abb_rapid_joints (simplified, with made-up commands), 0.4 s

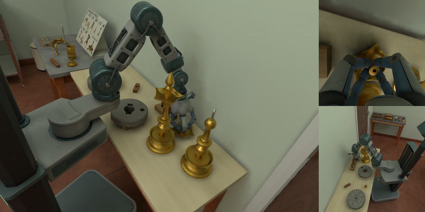R joints 10 25 28 126 16 17 102, 460 -300 30, -4 -30 -95, -79 -58 21, 18, tips 0 -15 156, 19 0 155, 0 22 156, -19 0 155. Torso joints 572. Base. Camera -230 -562 698, 68 41 -61, 58 -81 10
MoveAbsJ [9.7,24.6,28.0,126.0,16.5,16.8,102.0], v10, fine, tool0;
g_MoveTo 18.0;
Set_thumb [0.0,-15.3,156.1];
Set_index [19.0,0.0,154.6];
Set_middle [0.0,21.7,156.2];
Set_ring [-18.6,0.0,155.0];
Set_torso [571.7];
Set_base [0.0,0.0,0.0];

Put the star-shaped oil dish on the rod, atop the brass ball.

MoveAbsJ [9.6,24.6,26.7,126.2,16.6,17.8,101.7], v20, fine, tool0;
g_MoveTo 1.6;
Set_thumb [0.0,-0.4,146.3];
Set_index [-2.1,0.0,142.6];
Set_middle [0.0,-3.3,141.2];
Set_ring [3.4,0.0,142.0];
